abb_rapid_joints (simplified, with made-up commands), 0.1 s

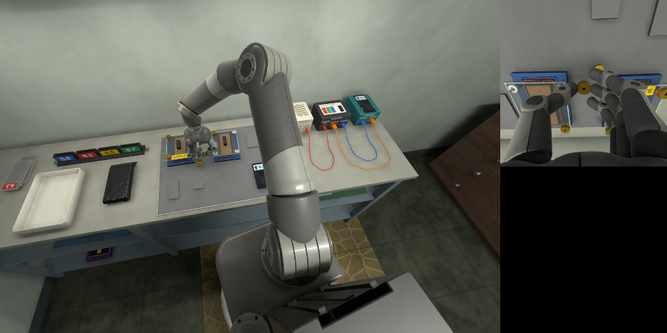R joints 13 56 35 92 -56 54 -48, 644 124 86, 0 0 -100, 28 96 0, 21, tips 0 -22 175, 30 17 177, 0 22 178, -30 18 177. Torso joints 859. Camera 5 131 895, 50 -20 -84, -36 -93 0
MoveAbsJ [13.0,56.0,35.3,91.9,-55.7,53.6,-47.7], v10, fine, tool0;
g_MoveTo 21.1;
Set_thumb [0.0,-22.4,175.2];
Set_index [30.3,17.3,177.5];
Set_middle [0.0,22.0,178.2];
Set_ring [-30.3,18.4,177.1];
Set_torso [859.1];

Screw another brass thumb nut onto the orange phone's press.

MoveAbsJ [15.1,56.4,37.3,92.1,-58.0,54.7,-55.2], v100, fine, tool0;
g_MoveTo 6.3;
Set_thumb [0.0,-18.8,174.3];
Set_index [30.3,17.2,177.5];
Set_middle [0.0,16.1,176.2];
Set_ring [-30.3,18.6,177.1];
